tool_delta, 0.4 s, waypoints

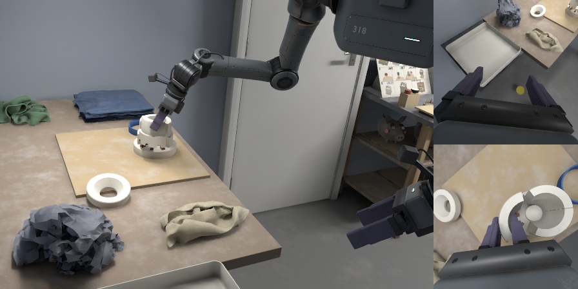R -155 586 1387, -45 89 0, 4 2 100, 25. L 295 437 648, -70 67 25, 45 14 88, 94. Base. Camera 735, 4 42 91, 100 -9 0

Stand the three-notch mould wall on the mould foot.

R495522503515500470475 L500500500 B500500500
